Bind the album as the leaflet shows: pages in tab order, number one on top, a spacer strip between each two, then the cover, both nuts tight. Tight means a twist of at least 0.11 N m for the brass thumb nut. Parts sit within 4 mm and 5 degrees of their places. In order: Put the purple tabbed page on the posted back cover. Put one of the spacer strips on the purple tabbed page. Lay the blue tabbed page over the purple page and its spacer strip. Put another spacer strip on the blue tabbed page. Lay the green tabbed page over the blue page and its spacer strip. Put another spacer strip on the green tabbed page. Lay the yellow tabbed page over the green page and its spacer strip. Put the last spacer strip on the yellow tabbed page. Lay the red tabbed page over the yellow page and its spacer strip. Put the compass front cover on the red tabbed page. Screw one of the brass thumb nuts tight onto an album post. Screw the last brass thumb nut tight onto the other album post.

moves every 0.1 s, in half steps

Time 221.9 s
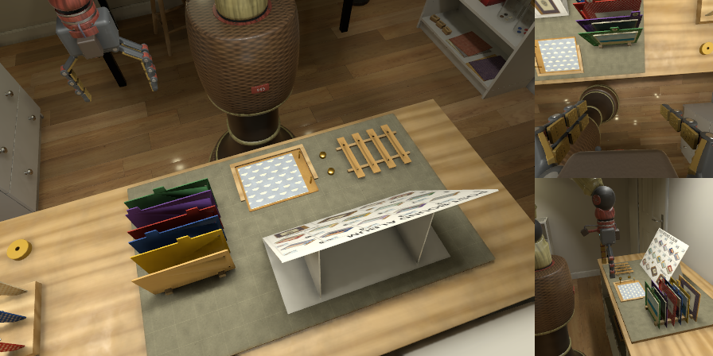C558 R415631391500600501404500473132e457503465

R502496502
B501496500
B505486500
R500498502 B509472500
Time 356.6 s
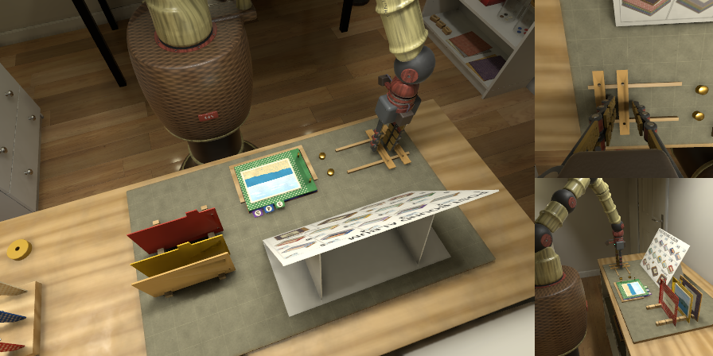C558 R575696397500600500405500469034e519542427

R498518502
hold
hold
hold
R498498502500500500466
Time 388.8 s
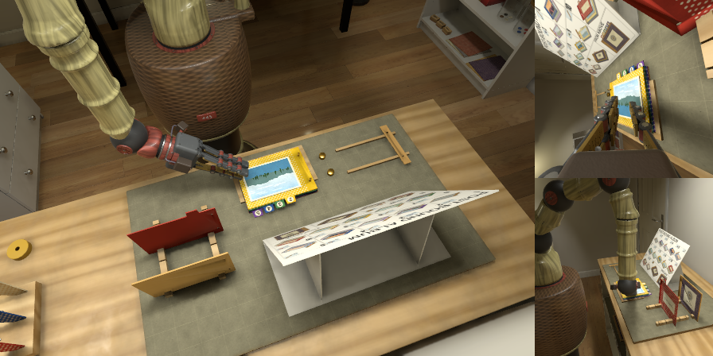C558 R476684370584554496446583489022e419543382

R556496516497492540500
R560500516497492540500
R560500516497492540500
R560500516497490540500
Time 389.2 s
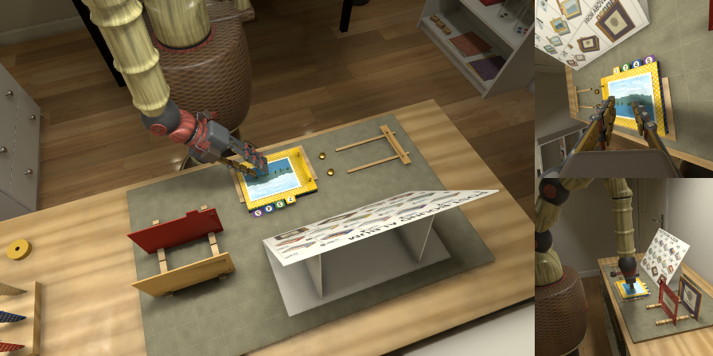C558 R488685373566575499426565484034e440530391

R560500514497490540500
R560500514497492540500
R560500514497492540500
R557500514498492538500
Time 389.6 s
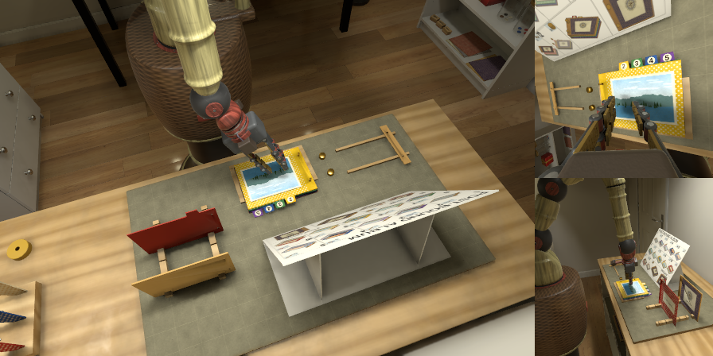C558 R500686376542591501412542478034e461523401

R549500512499492532500
R537500508498494526500
R531498507498496522500
R531498509499496518500
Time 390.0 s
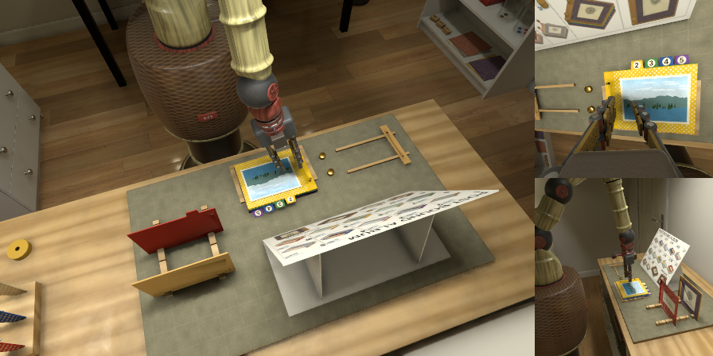C558 R509686378523597501406522473034e475520406

R533500512499496518500
R533500512499496518500
R531500509499496518500
R527498509499496518500
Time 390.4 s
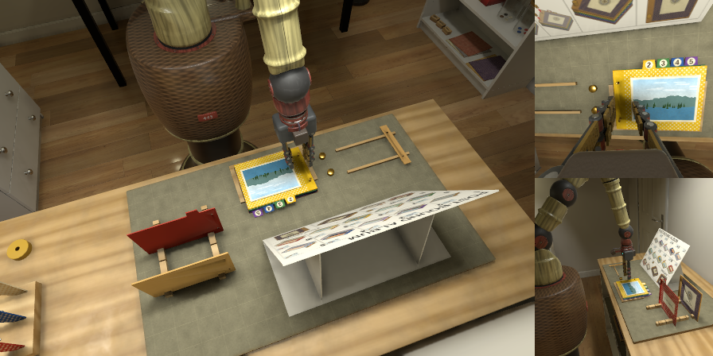C558 R515687380509600501405509470034e484521410

R521498506499498516500
R513498504498498512500
R506498501
R500496502500500502500
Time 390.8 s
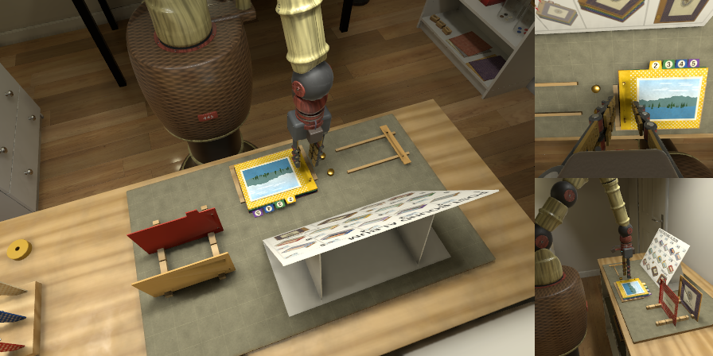C558 R519687380500600500405500468034e489523412

hold
hold
hold
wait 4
R496496499
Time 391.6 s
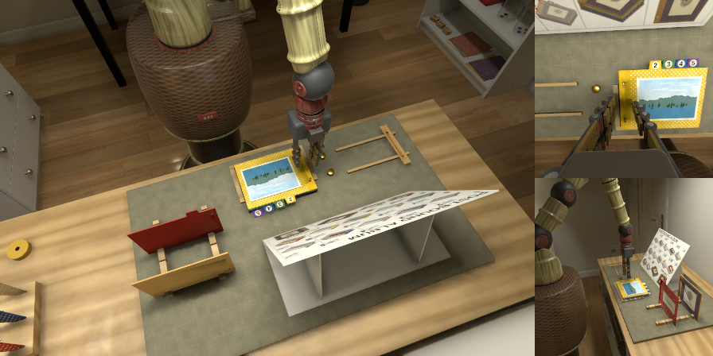C558 R519687380500600500405500469034e489523412

hold
hold
hold
R505498505
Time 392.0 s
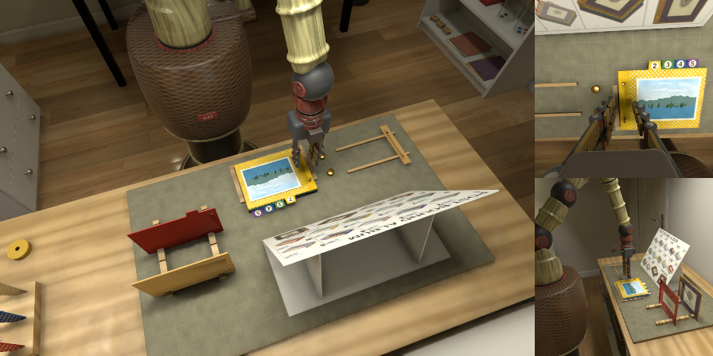C558 R519687380500600500405500469034e489523412

R519498509
R550498518
R579500525
R600500531
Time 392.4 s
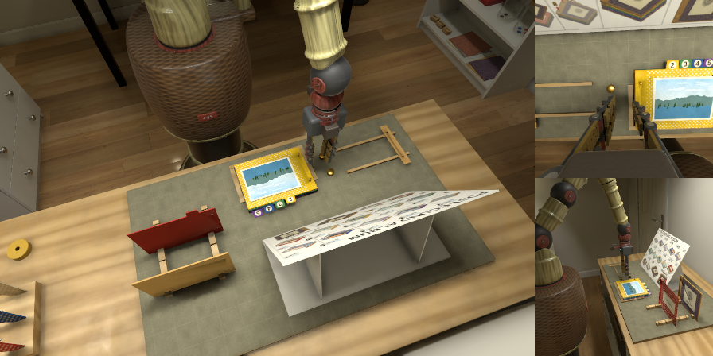C558 R530687384500600500405500469034e494524415

R606502536
R608500534
R606500536
R606500534
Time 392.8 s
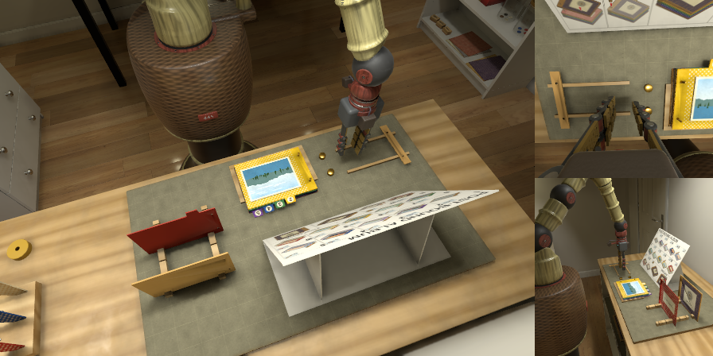C558 R552688391499600500405499469034e505530421

R606500536
R608502534
R606502534
R602500533
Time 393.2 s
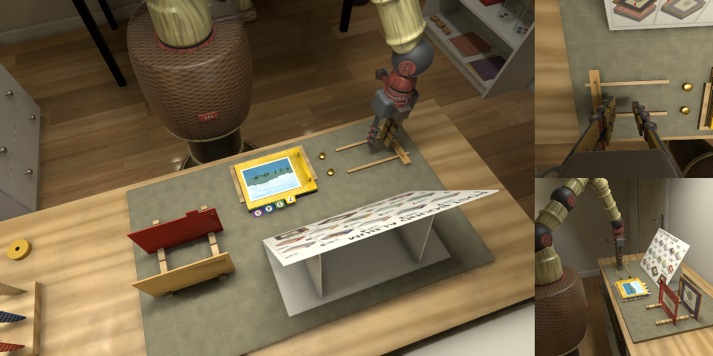C558 R574689397499600500405499469034e515537427

R592498530
R565498523
R534498514
R509496506
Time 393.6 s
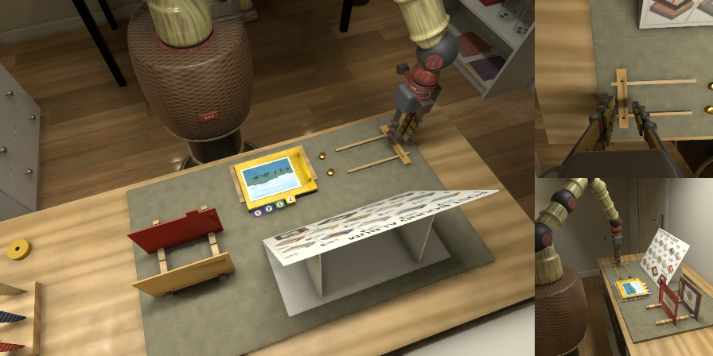C558 R586689401499600500405499469034e521542431

hold
R498496500
hold
hold
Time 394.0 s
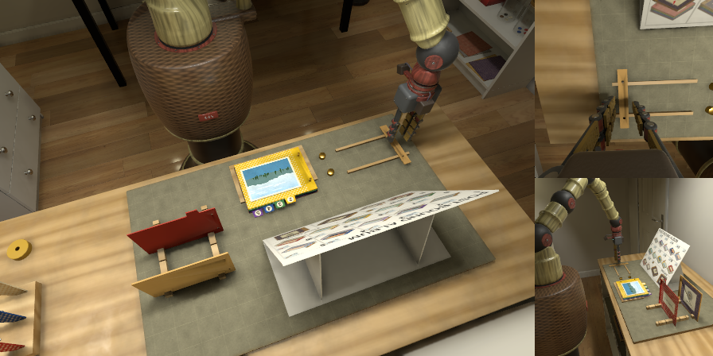C558 R586689401500600500405500469034e521543431

hold
hold
R498504502
R498514500
R500528500
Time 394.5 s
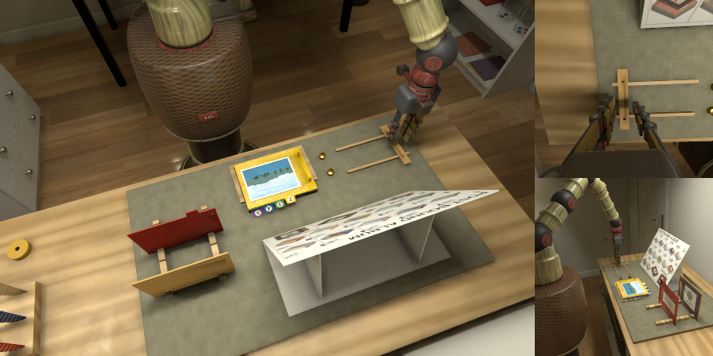C558 R586691401500600500405500469034e522544430

R500534500
R498530502
R498518502
hold
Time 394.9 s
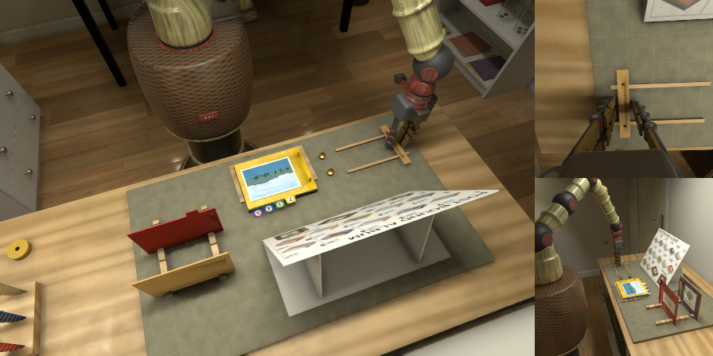C558 R587697401500600500405500469034e524548429

R496498501
R496496501500500500466
hold
hold
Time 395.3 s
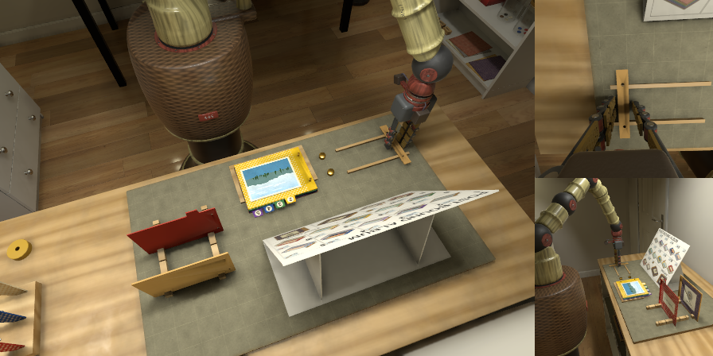C558 R586697401500600500405500469033e524548429

hold
hold
R498496502
hold
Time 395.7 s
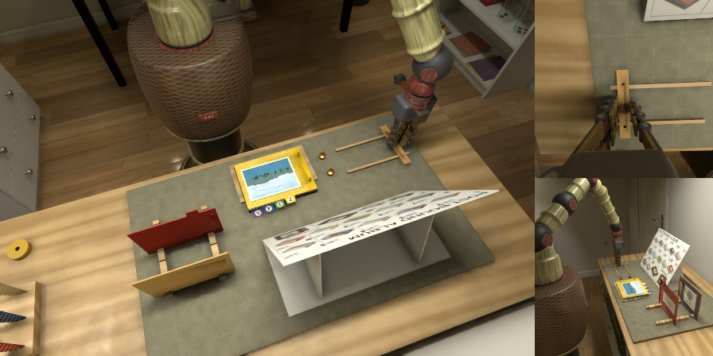C558 R586698401500600500405500469021e524548429

hold
hold
hold
R498492502
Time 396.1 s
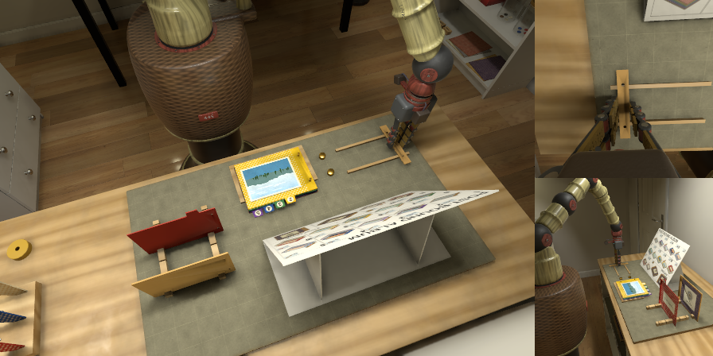C558 R586698401500600500405500469020e524548429

R494484499
R479466494
R459452489
R432450482
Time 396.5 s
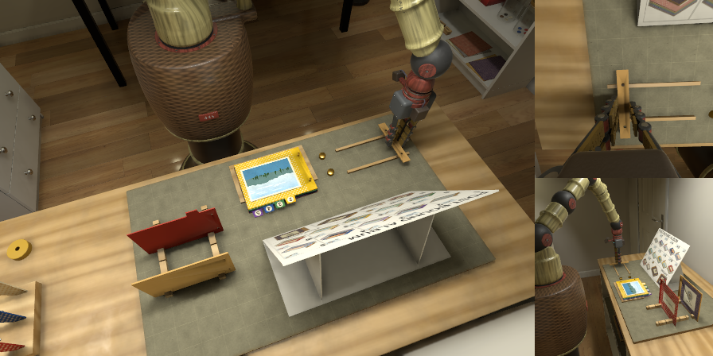C558 R583693400500600500405500469020e521543429

R411462475
R395478470
R392490468
R388498469
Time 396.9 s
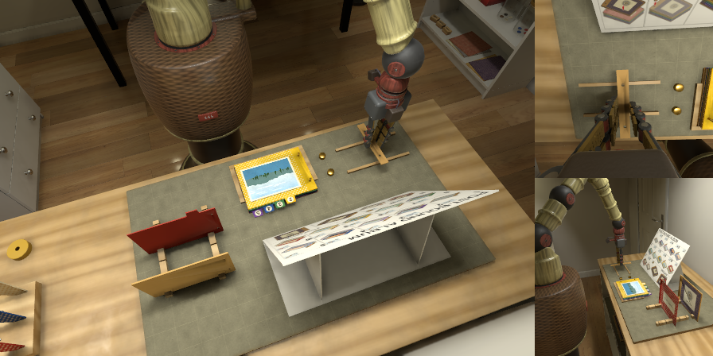C558 R564688394501600501405501469020e511533425

R390498467
R388498469
R388496469
R388498469
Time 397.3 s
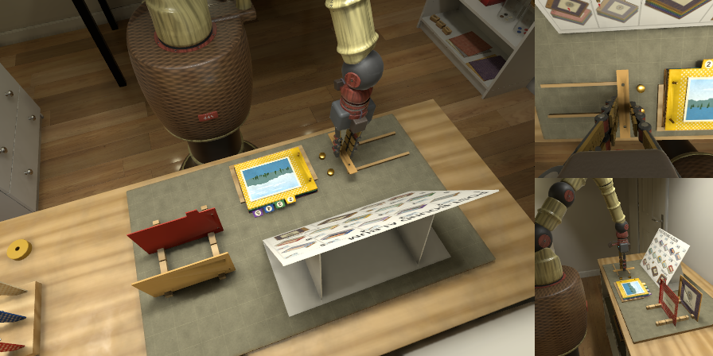C558 R542688387501600501405501469020e501528419

R392498470
R401500471498500502500
R417500476
R444502484
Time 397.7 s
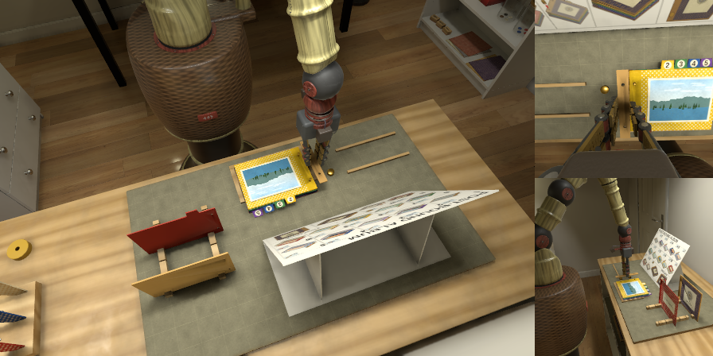C558 R523689381501600500405501469020e491525413

R467504492
R486502498
R494500499
hold
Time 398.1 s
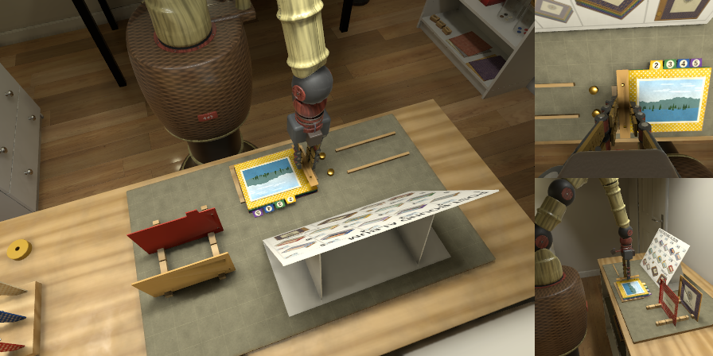C558 R518690380500600500405500469020e490525411

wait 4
R498496502
hold
hold
hold
R499498504
R499500504
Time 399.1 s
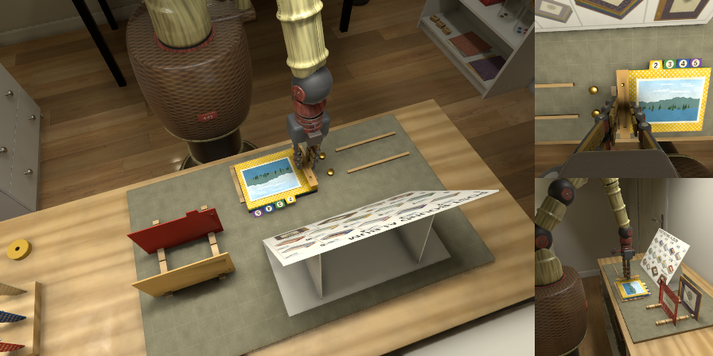C558 R518690380500600500405500469020e490525411

R499502504500502500500
R500506502
R498508502
R498508502
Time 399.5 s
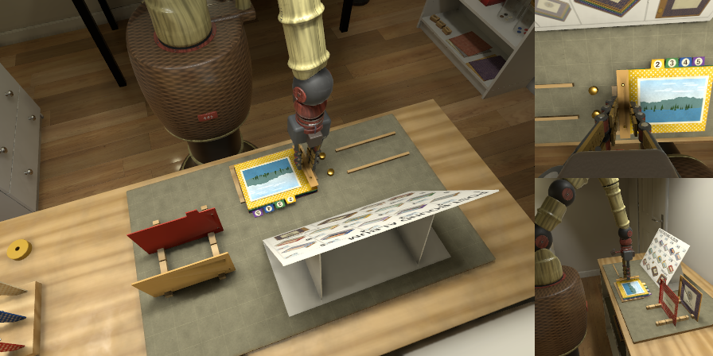C558 R519692380500600500405500470020e491526411

R496506501
R498508502
R497508504
R498506502
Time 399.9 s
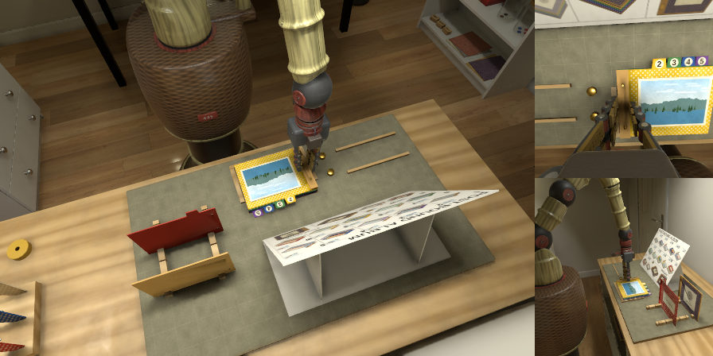C558 R519694381500600500405500470020e492528410

R498500502
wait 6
R498496502500500500510
hold
hold
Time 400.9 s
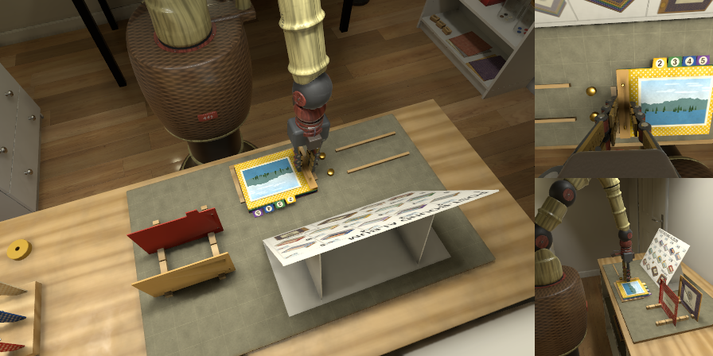C558 R519694381500600500405500470020e492528410

hold
hold
hold
hold
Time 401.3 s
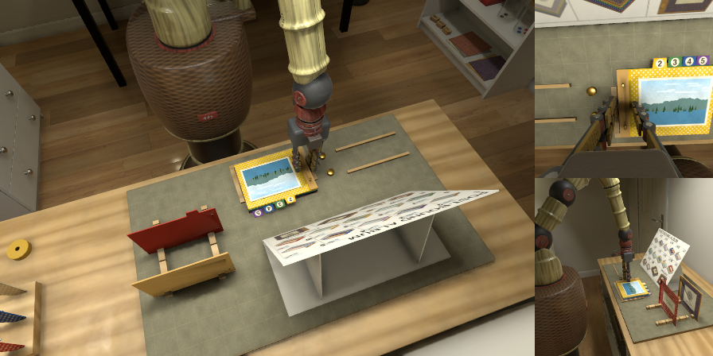C558 R519694381500600500405500470030e492528410

hold
R498488500
R494476499500498498483
R483450491499492496500
R466432484497486493500
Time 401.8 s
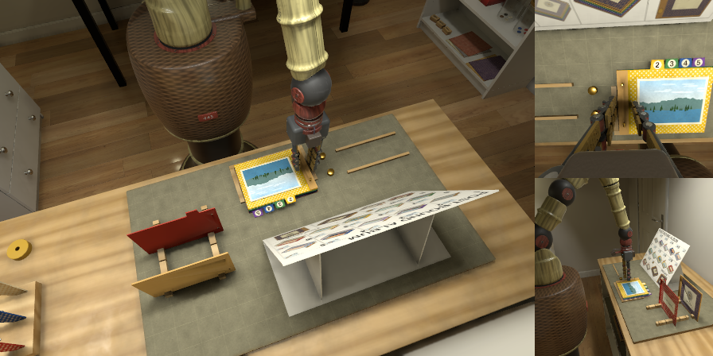C558 R518690380501600500405501468031e489525411

R448420471494476489500
R431422462492470487500
R424424455490466486500
R423426453490464486500
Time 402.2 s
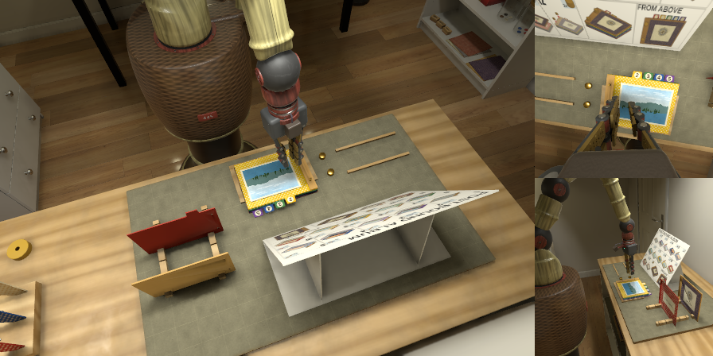C558 R506675373511599496413507450014e472513415

R422428455492462487500
R422428457492462487500
R422426457490464484500
R422426457490464484500
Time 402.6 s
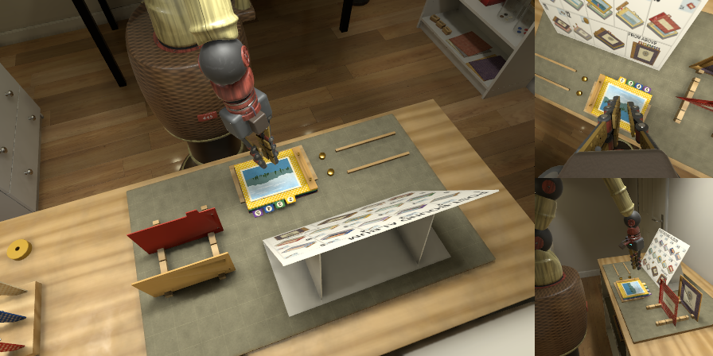C558 R491661364523597494430513430013e454505420

R422428457490462486500
R422432455492462487500
R419442452492464487500
R413454451492464485500
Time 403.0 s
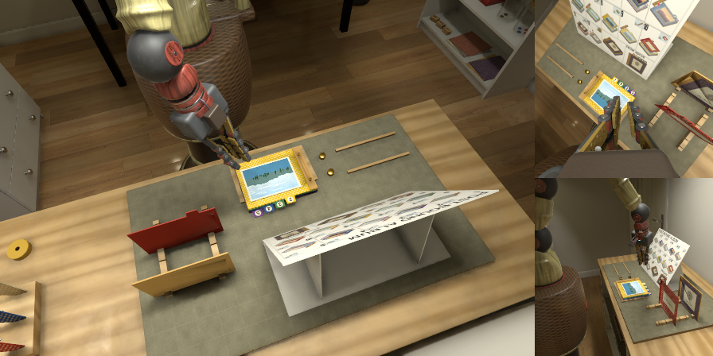C558 R476647354535594496451515414013e442502423

R405474450492466487500
R399488447492466487500
R397498446492466487500
R397498446490466486500
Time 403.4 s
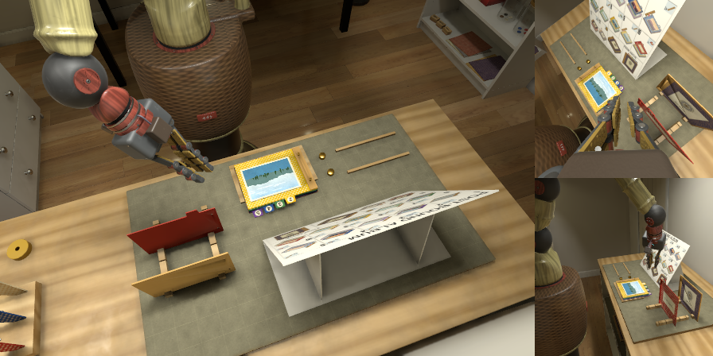C558 R457644344545589501474514404013e431506414

R399498449490468486500
R399498449492468487500
R401502449492468487500
R403506449492466487500
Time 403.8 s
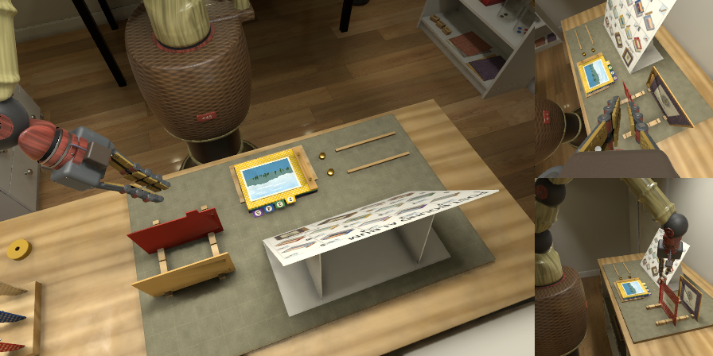C558 R436644332554584508498510401013e418515402

R407520452490466486500
R410536456490468486500
R417548462492468487500
R426550467492472487500
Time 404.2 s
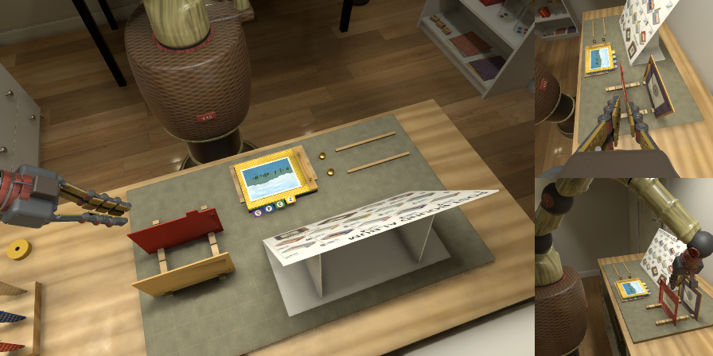C558 R418650323560579516522504402013e405531389

R451538478493480491500
R473522491497488495500
R494504499
R502498502
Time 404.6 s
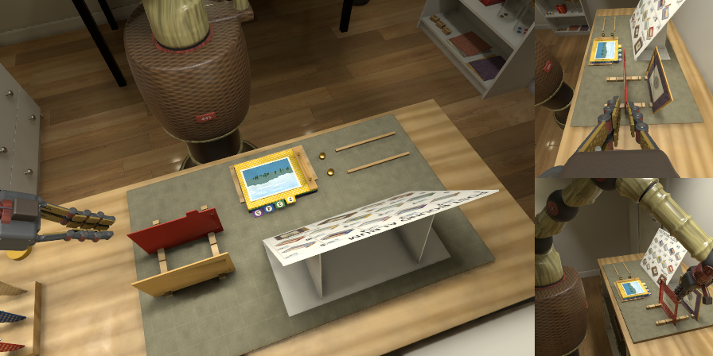C558 R410656319562576521532501405013e400541383

hold
hold
hold
hold
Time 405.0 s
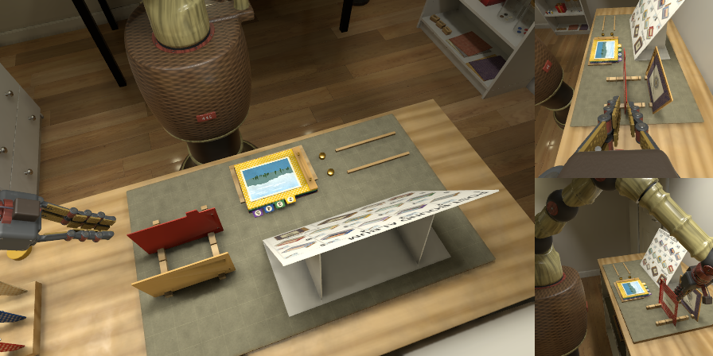C558 R410656319561576521532500405013e400541383

hold
R506494503
hold
hold
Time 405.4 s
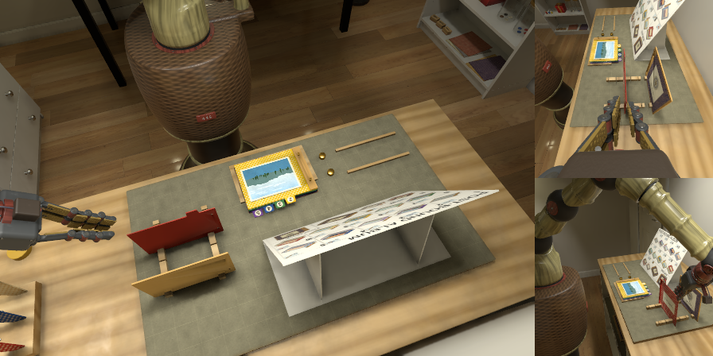C558 R411656319561576521532500405013e400541383

hold
R506502503
R512508504502500500500
R522518504506500503500
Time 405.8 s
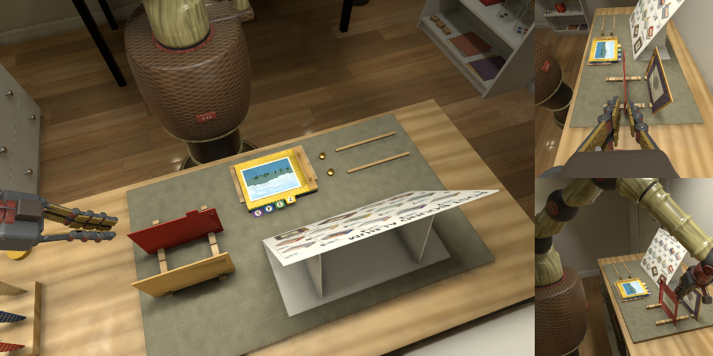C558 R412657319561576521532501405013e400541383

R530528503508500503500
R541542509
R546552516
R543550519
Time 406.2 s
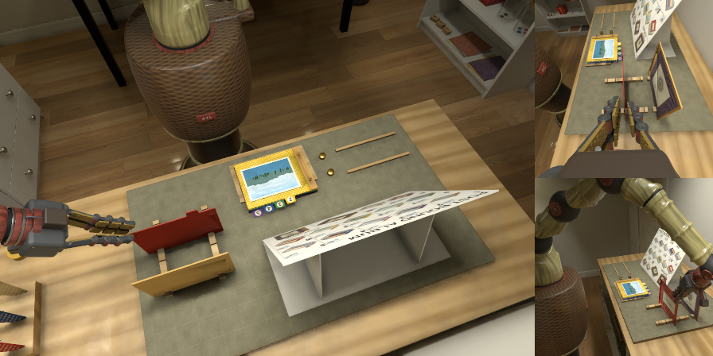C558 R419665320560576524532505405013e404545380

R535540518500502500500
R524526514
R515514509
hold
